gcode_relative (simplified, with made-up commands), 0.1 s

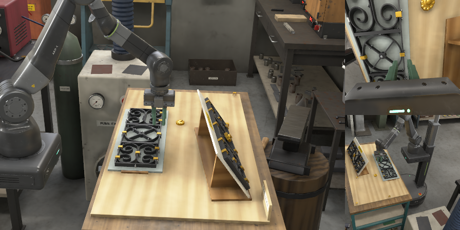R 533 151 90, 0 1 -100, 100 1 0, 24. Base. Camera 627 -1347 858, -3 90 -44, 100 4 3

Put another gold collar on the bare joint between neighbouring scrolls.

G91 G1 X-0.4 Y0.1 Z0.2
M100 (base) -8.5 17.0 0.0
